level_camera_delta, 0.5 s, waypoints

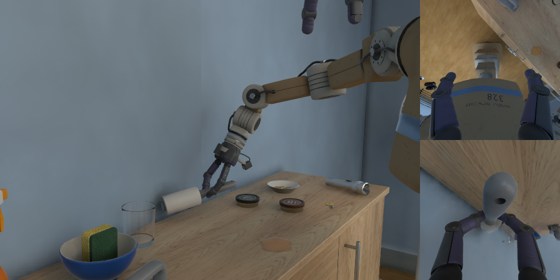R -7 340 1172, -49 83 -27, 42 -5 -91, 15, tips 0 -13 145, 0 18 146. L 158 -66 593, 0 100 0, -15 0 99, 126, tips 0 75 146, 0 -74 147. Camera 415, 0 16 99, 100 0 0

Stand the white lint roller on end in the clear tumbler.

R483434478533447482486t500532478i500450463 L500500500500500500500
